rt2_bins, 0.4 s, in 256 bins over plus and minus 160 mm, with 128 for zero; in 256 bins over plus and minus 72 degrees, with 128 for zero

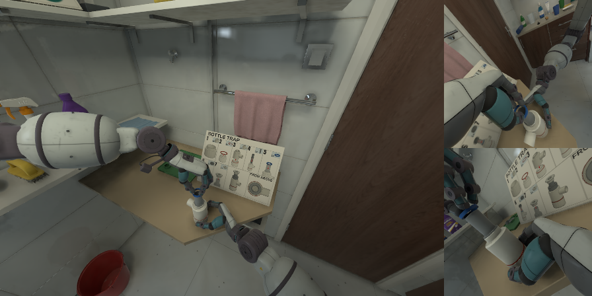R 573 155 26, -3 95 -30, 100 3 0, 58, tips 23 19 153, 30 97 155, 7 98 154. L 575 157 203, -4 -5 -100, -26 97 -4, 14, tips 20 -38 152, 35 -71 155, 9 -76 153. Base. Camera 211 12 661, 81 11 -57, 14 -99 0

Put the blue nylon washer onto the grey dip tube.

0 128 128 128 128 128 128 162 128 128 128 128 128 128 128 128 128 128 128 126 127 127 128 255 128 128 128 128 128 128 128 128 128 128 128 128
